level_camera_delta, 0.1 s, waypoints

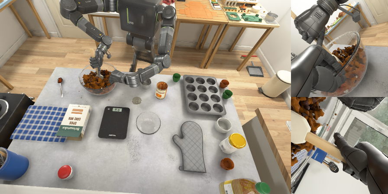R -346 669 690, -83 20 -52, 54 2 -84, 0, tips 66 96 77, 22 43 57, 5 44 52, -12 42 46, -29 40 45. L -175 761 672, -34 91 24, 74 42 -53, 0, tips 15 -39 124, 19 -54 125, 2 -49 125, -12 -47 122, -28 -51 109. Base. Camera 865, 3 82 57, 100 -4 0

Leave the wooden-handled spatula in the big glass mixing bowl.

R499497497496500501500t499499502i501503500m500503501r500501500l501499498 L499499502500500500501t499466482i500521490m504512492r501503499l502502499 B500500500
